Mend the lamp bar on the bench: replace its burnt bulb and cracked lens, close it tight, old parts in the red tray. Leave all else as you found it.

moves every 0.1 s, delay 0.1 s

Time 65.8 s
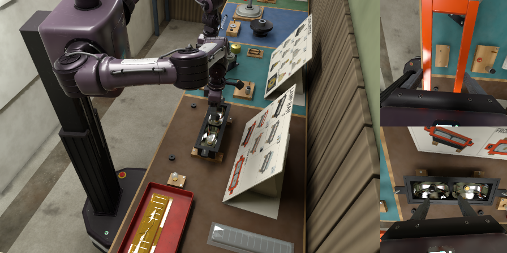C546 R524707470499600500481500402070e497610405 L523701549500600500596500471098e467606589

R509504518500507499500
R507508514500506499500
R504508508
R501504502501501500500
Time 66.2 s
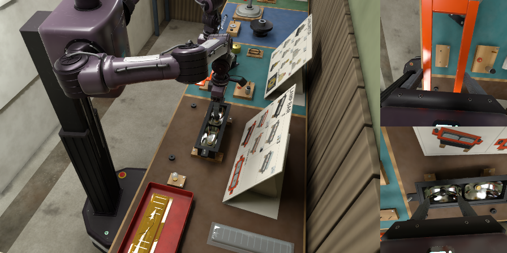C546 R528709477500600499471499404070e498613415 L523701549500600500596500471098e467607589

hold
hold
hold
hold
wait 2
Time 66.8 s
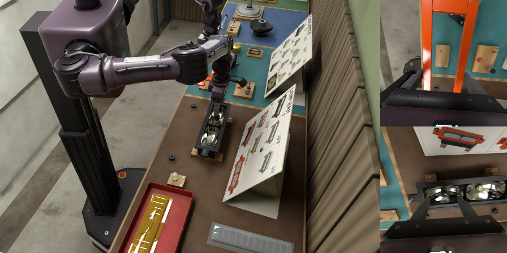C546 R529710478500600500471500404070e498614416 L523701549500600500596500471098e467607589

R499500498
hold
hold
hold
R499505499500500500467
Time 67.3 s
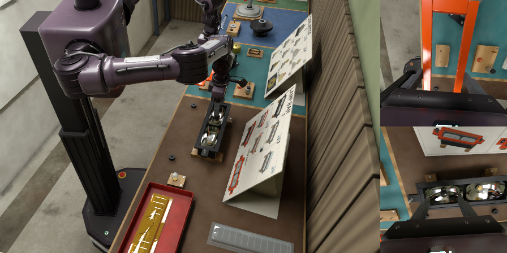C546 R529710477500600500471500404070e498614416 L523701549500600500596500471098e467607589

R498510499
R498512499
R499512499
R499513499
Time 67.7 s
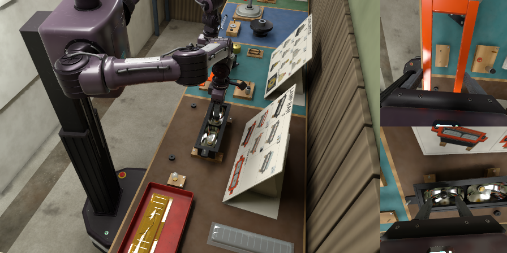C546 R529714477500600500471500404050e498616416 L523701549500600500596500471098e467607589

R499513499
R499514499500500499500
R499515499
R499514499
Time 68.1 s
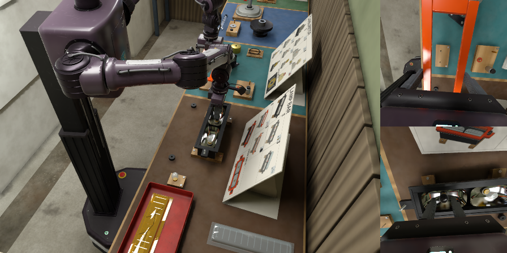C546 R529720477500600500471500404037e498619417 L523701549500600500596500471098e467607589

R499512499
R499507499
hold
hold
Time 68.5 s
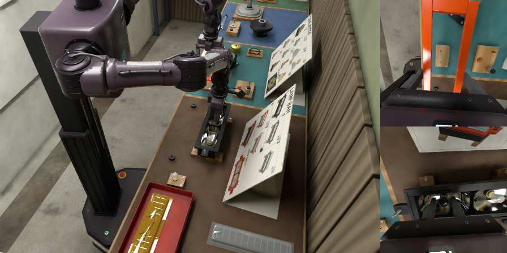C546 R529724477500600500471500404037e497622418 L523701549500600500596500471098e467607589

R498500499500500500484
hold
hold
hold
hold
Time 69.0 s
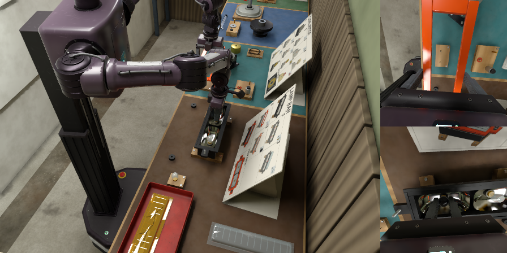C546 R528723477500600500471500404025e497622418 L523701549500600500596500471098e467607589

hold
R499500499500496500495
R499500499500476500500
R499499499500454500500
R499499499500445500500
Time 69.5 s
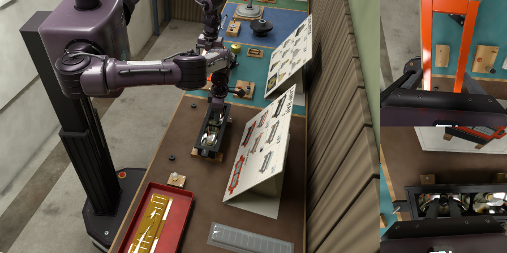C546 R528723477500600500487500401024e497621419 L523701549500600500596500471098e467607589

R499499499500444500500
R499499499500444500500e499489505
R499498498500448500500e499494503
R499491499500468500500
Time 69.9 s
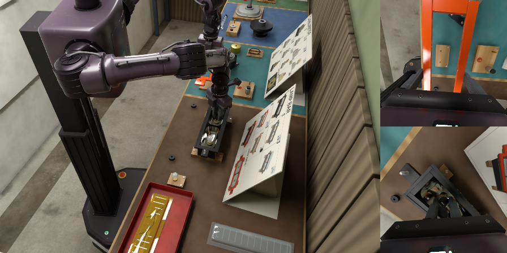C546 R528723478500600500566500425024e497615422 L523701549500600500596500471098e467607589

R499482499500489500500
R499471499
R499465498
R497464495
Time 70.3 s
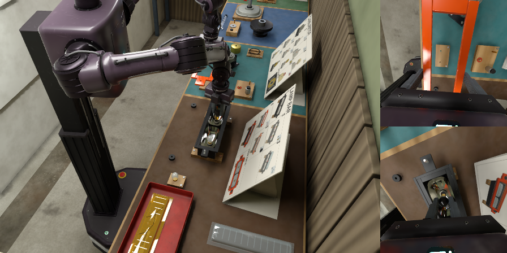C546 R529715478500600500585500447024e497608420 L523701548500600500596500471098e467607589

R495467490
R492478480
R487489469
R482496457
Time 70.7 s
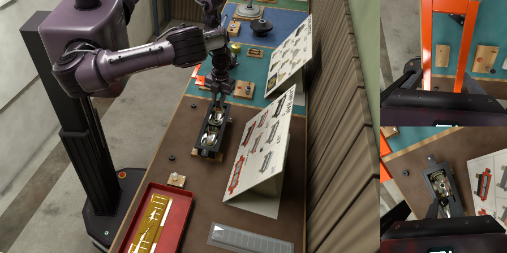C546 R527701473500600500585500447024e495599413 L523701549500600500596500471098e467607589

R479500447
R477502441
R476501439
R476501439
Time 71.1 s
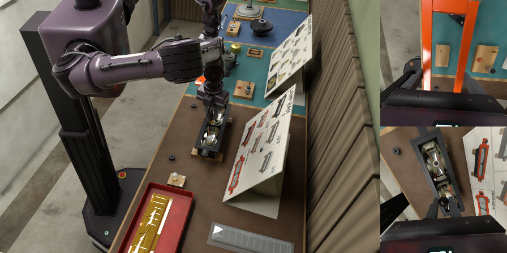C546 R518700451500600500585500447024e491596390 L523701548500600500596500471098e467607589

R476502440
R475503440
R475504440e461508449
R476509440e457522450
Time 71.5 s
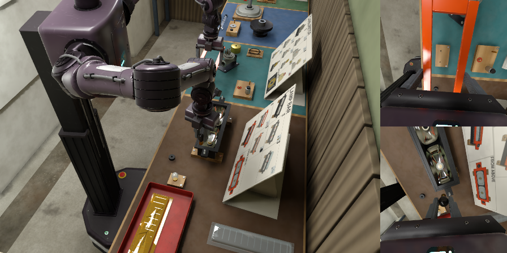C546 R507700424500600500585500447024e478595366 L523701548500600500596500471098e467607589

R477516441e453530453
R478522443e451532460
R478525445e449531468
R480524451e451527476
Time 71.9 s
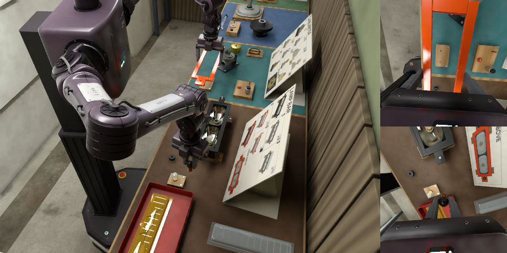C546 R497707398500600501585500447024e456607345 L523701548500600500596500471098e467607589

R482521458e457522484
R487516469e470515491
R491511480e481510495
R496506490
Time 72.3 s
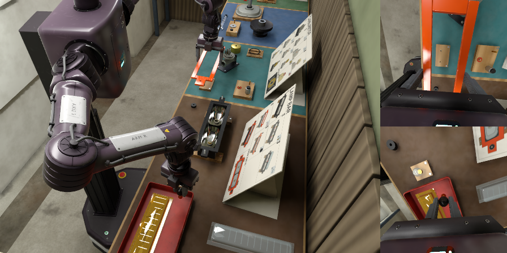C546 R489716380500600500585500447024e437617337 L523701548500600500596500471098e467607589

hold
R499500500
hold
R499502500
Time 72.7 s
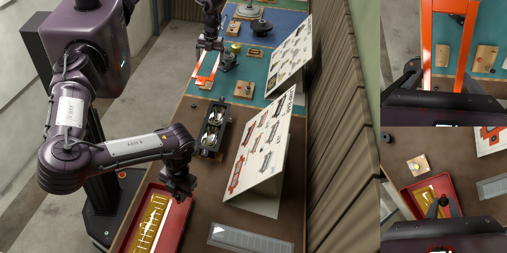C546 R488717377500600500585500447024e435618337 L523701548500600500596500471098e467607589

R500508500
R500515500
R499521500
R499524500e507507502
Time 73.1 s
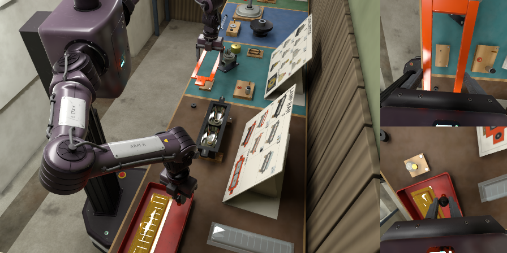C546 R489721377500600500585500447024e436618337 L523701548500600500596500471098e467607589

R499520501e507507503
R499513500e505504502
R499507500e503501501
Re501500500
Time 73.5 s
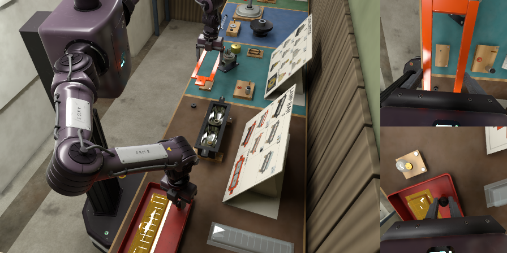C546 R489729377500600500585500447024e439621338 L523701548500600500596500471098e467607589

hold
hold
R499501500500500500514
hold
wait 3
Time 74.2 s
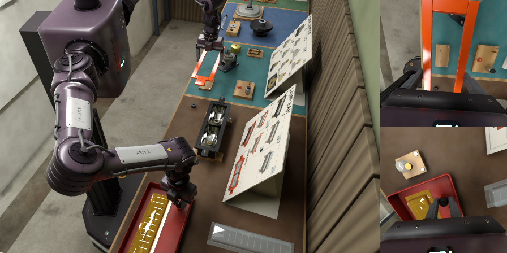C546 R489729377500600500585500447024e439621338 L523701548500600500596500471098e467607589

hold
R499499500
R499492500
R499484500
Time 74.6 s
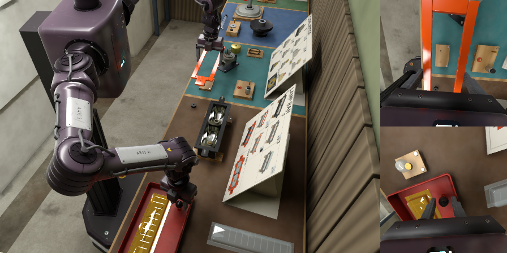C546 R489729377500600500585500447038e439621338 L523701548500600500596500471098e467607589

R499478501
R498476504500501500500
R497482512500502500500
R495491522500503500500
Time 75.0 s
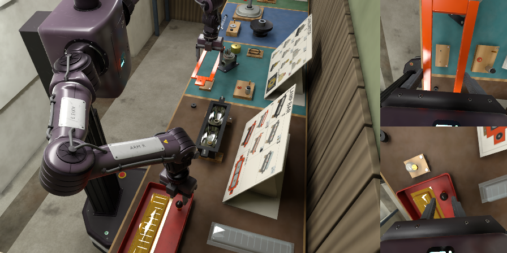C546 R488720378500600500585500447038e436619337 L523701548500600500596500471098e467607589

R495497532500504500500
R493501539500505500500
R492503542500505500500
R492503540500505500500
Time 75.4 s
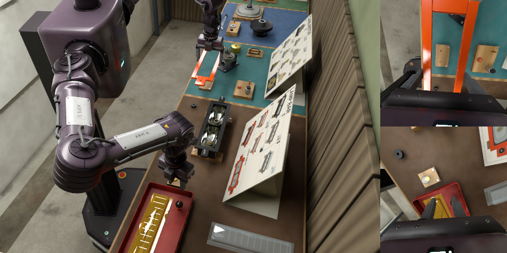C546 R486717391500600500581500441038e444619339 L523701548500600500596500471098e467607589

R494503530500504500500e530499513
R496502520
R497501510500501500500
hold
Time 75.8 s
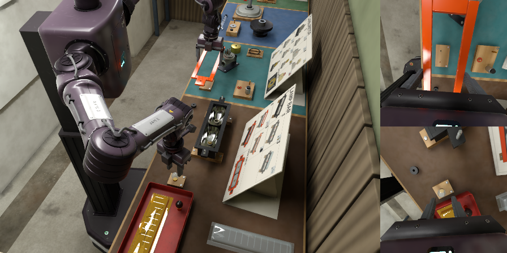C546 R484718405500600500578500437038e457619344 L523701548500600500596500471098e467607589

hold
hold
R499508500
R499516500
